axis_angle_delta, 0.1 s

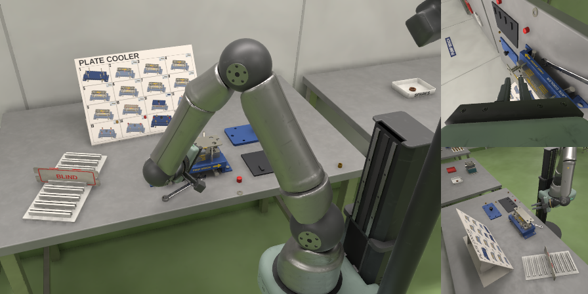R 191 -396 138, -64 -66 -39, 49 3 -87, 16. Camera 461 558 856, -27 -77 -57, -95 32 2

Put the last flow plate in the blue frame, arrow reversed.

position: 0.6 -0.1 -0.6; rotation: -0.12 0.87 0.48 16.6
